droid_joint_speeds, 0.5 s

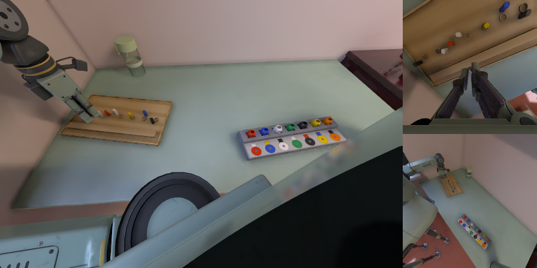R joints -79 109 70 106 67 103 25, 633 159 103, 0 1 -100, -85 -52 -1, 6. Torso joints 603. Base. Head -27 57. Camera 218 -31 427, 48 -24 -84, -45 -89 0

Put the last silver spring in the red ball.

[0.08, 0.05, -0.22, 0.52, -0.25, -0.10, -0.30, 0.96, 0.000, 0.000, 0.000, 0.000, 0.00, 0.00]
